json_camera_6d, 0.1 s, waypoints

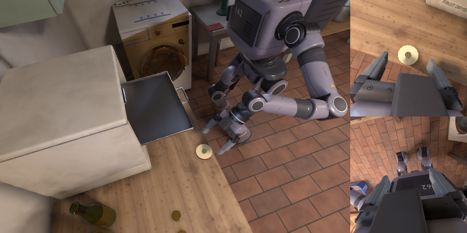R 201 -486 698, 7 59 81, -31 -76 58, 94. L 149 94 670, -55 71 45, -45 -70 55, 94. Camera 681, -7 -59 -81
{"right": {"position": [0.201, -0.486, 0.698], "rotation": [-0.948, 0.291, -0.129, -0.310, -0.755, 0.577], "gripper": 0.094}, "left": {"position": [0.149, 0.094, 0.670], "rotation": [-0.706, -0.097, -0.701, -0.451, -0.702, 0.551], "gripper": 0.094}}

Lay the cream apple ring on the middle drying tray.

{"right": {"position": [0.201, -0.486, 0.698], "rotation": [-0.948, 0.292, -0.128, -0.310, -0.755, 0.577], "gripper": 0.094}, "left": {"position": [0.142, 0.100, 0.675], "rotation": [-0.704, -0.107, -0.702, -0.442, -0.707, 0.552], "gripper": 0.094}}
